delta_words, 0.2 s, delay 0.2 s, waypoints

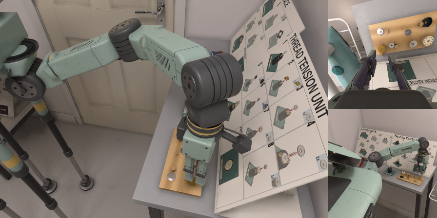R 68 444 259, 1 100 -1, 40 0 91, 33. Camera 529, -1 70 71, 100 2 0

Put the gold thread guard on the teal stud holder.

R right 2 down 20 near 4 tipaway 0
